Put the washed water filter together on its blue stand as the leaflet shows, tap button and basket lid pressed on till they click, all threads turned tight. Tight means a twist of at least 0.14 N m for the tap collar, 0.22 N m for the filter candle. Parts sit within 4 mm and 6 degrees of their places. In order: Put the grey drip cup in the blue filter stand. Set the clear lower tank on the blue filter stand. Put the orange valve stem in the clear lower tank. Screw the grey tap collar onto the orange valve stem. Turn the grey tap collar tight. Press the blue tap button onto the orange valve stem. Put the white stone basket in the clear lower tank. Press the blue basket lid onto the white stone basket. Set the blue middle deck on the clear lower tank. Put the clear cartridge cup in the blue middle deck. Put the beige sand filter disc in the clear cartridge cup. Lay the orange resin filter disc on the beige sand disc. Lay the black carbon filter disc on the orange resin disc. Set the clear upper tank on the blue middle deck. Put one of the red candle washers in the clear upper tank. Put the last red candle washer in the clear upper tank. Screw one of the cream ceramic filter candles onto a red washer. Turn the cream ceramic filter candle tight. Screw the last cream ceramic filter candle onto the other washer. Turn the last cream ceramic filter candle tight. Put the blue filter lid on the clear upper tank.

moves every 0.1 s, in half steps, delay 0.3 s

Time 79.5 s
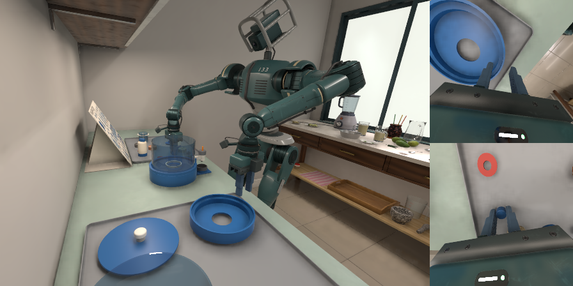C516 R454602521500600499433501574021e462524593 L533585396499600499574501567037e599495405

R547448444500460500500
R555448434500454500500
R558448432500454500500
R558448432500454500500
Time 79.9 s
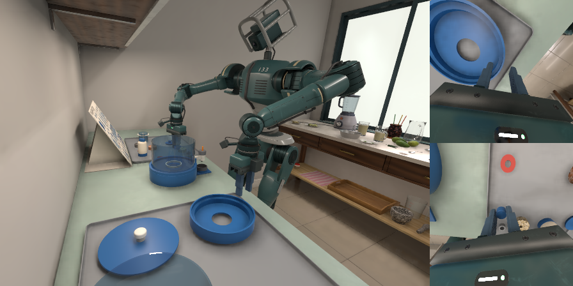C516 R460591515500600499423500564021e460521590 L533585396499600499574501567037e599495405

R558448432500452500500
R558448432500452500500
R558448432500454500500
R558452432500452500500
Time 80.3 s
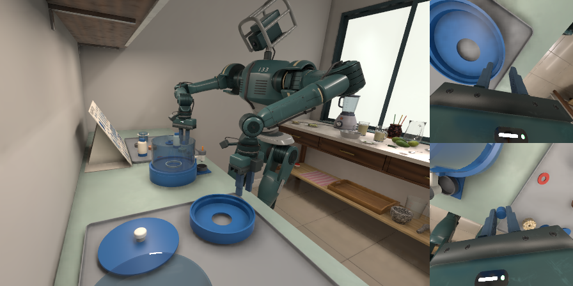C516 R475577498499600499404500527021e458518571 L533585396499600499574501567037e599495405

R558462432500452500500
R556476432500456500500
R548494442501462498500
R538508457501470498500
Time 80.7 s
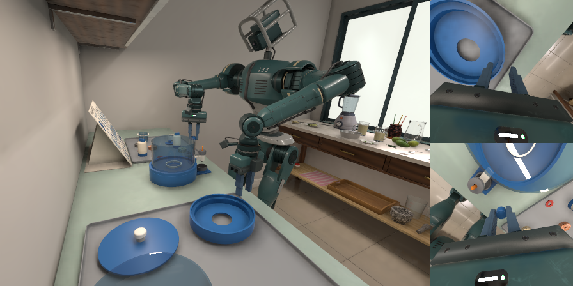C516 R486568484499600499400499495021e459515557 L533585396499600499574501567037e599495405

R522518476498482499500
R509522489498492499500
R502518496
R500510500
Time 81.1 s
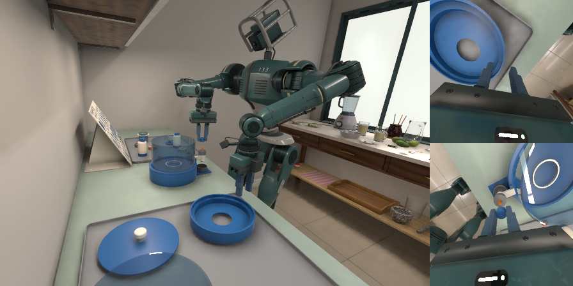C516 R496567473500600500405500468021e464514542 L533585396499600499574501567037e599495405

R500504500
R500502500
hold
hold
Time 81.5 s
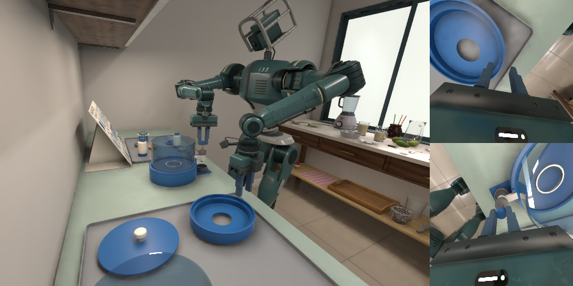C516 R496570472500600500406500467021e465516541 L533585396499600499574501567037e599495405

hold
R500502500
R499506502
R499510502
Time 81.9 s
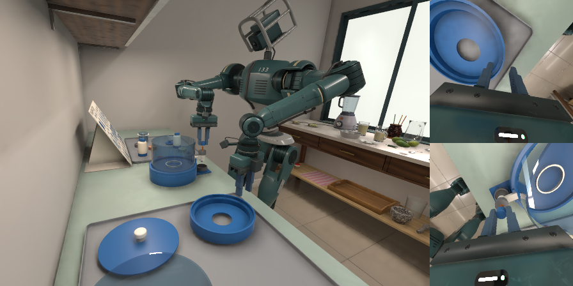C516 R496571472500600500406500467021e465516541 L533585396499600499574501567037e599495405

R500512500
R500512500
R500510500
R500510500
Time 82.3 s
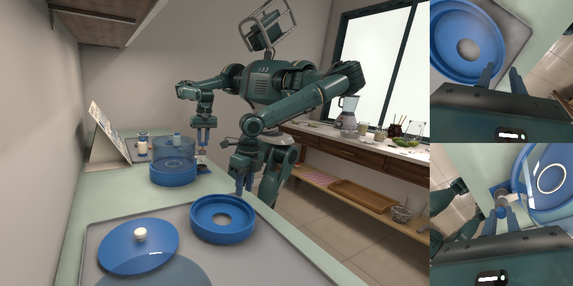C516 R496572472500600500406500467021e465517541 L533585396499600499574501567037e599495405

R500512500
R500510500
hold
hold
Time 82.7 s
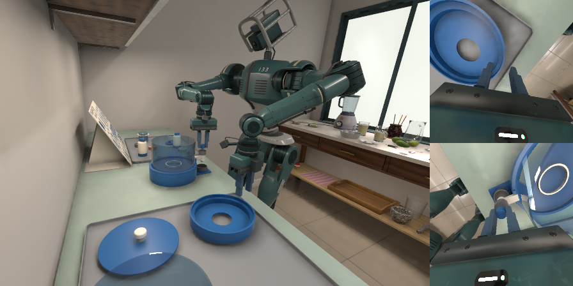C516 R496574472500600500406500467021e465518541 L533585396499600499574501567037e599495405

hold
R500504500
R500500500
R500498500
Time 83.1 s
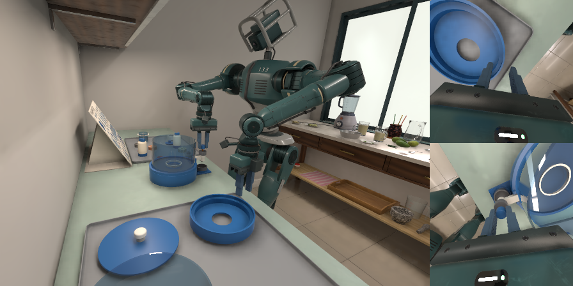C516 R496575472500600500406500467021e465518541 L533585396499600499574501567037e599495405

R500500500
hold
hold
R500500500501502498513
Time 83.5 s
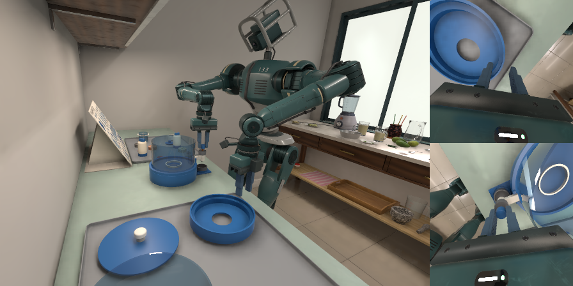C516 R496574472500600500406500467021e465518541 L533585396499600499574501567037e599495405

hold
R500500500500500500500
hold
R499488502
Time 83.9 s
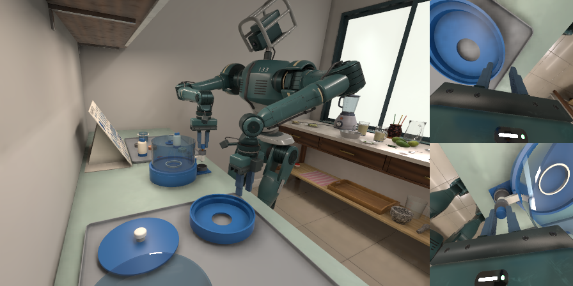C516 R496574472501600500405501468026e465518541 L533585396499600499574501567037e599495405

R498466504
R488460521
R475474553500504500500
R464490578500506500538
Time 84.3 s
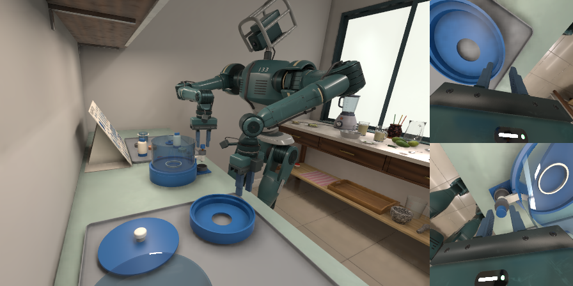C516 R496571473501600500405501467034e465516541 L533585396499600499574501567037e599495405

R457502590500506500500
R456508597500506500500
R455510598500508500500
R455512598501508498500
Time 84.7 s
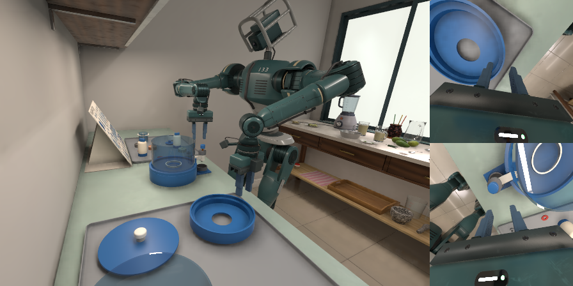C516 R489568488500600499404500471046e459514557 L533585396499600499574501567037e599495405

R455512598503506499500
R455510598502506501500
R455510598500508500500
R456510597500508500500e527476604
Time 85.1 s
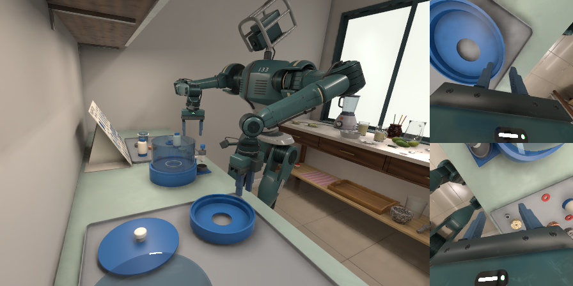C516 R478570510501600499403500476072e457514583 L533585396499600499574501567037e599495405

R456510597502506501500
R454510596501506498500
R455510598501508498500
R455510598500508500500
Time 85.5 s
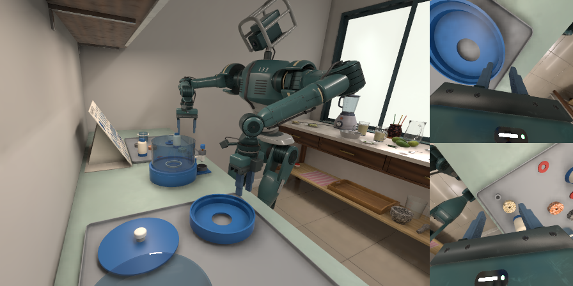C516 R470572529500600499402500481072e461510601 L533585396499600499574501567037e599495405

R456510597500506500500
R454512596502506501500
R453516597502508501500
R456522597500508500500
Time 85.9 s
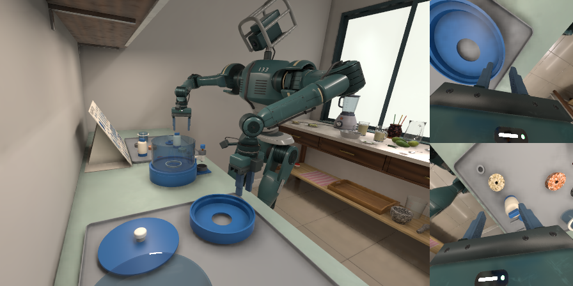C516 R460574551501600499401501486072e472505622 L533585396499600499574501567037e599495405

R457530595500506500500
R457534590500506500500
R459536591500508500500
R463534584502506501500
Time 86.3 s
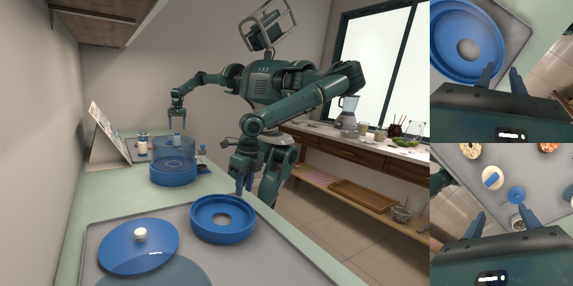C516 R449578573500600499400500491072e483499634 L533585396499600499574501567037e599495405

R468528569502504501500
R477524549500504500500
R486522529
R493518512
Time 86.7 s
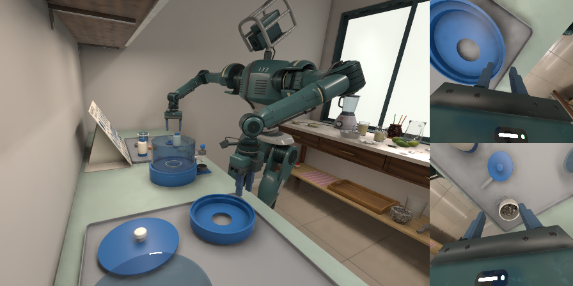C516 R440587594501600500400501496072e488496638 L533585396499600499574501567037e599495405

R498514504
R500508500
hold
hold
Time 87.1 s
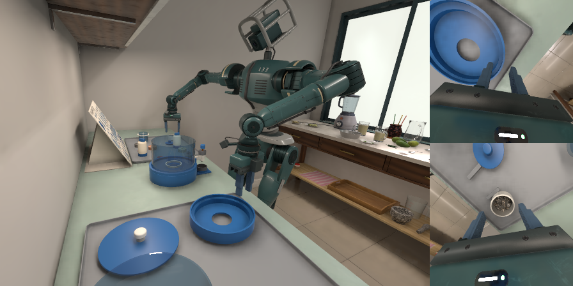C516 R438591598500600499400500497072e488496638 L533585396499600499574501567037e599495405

hold
hold
hold
R498512499499500502500
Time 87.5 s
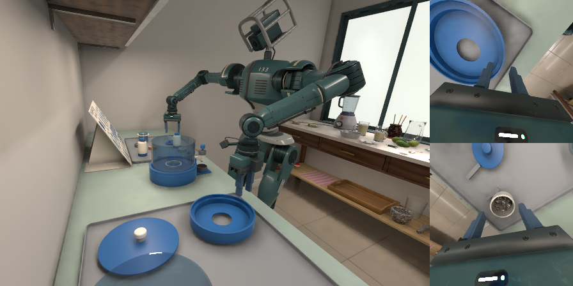C516 R438591598500600500400500497072e488496638 L533585396499600499574501567037e599495405

R495524497
R496528498501500503500
R498526499
R500518500500500500500
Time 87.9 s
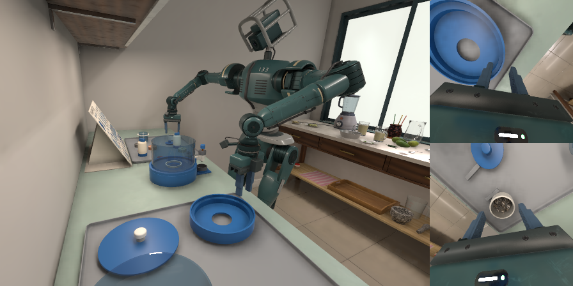C516 R437593598500600499400500497072e487497637 L533585396499600499574501567037e599495405

R500512500
hold
R500502500
R500500500500500500460
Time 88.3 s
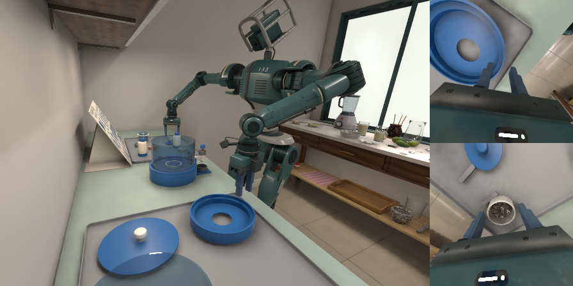C516 R437598597499600499400499497072e485499636 L533585396499600499574501567037e599495405

R500500500500500500460
R500500500500500500460
R500500500500500500460
R500500500500500500490
